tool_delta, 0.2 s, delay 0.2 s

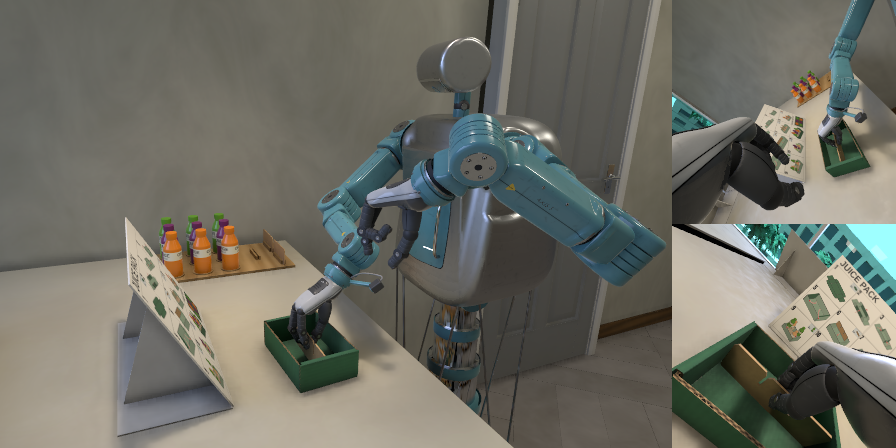R -47 513 901, -9 100 -3, -88 -9 -46, 0, tips 16 39 124, 21 54 126, 4 53 125. L 73 237 682, -15 98 13, 76 20 -62, 17, tips 15 -24 124, 15 -70 125, 6 -43 74. Base. Camera 1408, 1 27 96, 100 -2 0

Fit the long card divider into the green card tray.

R500500500500500500505t500496500i500503500m500504500 L500500500t500500500i500500500m500500500 B500500500
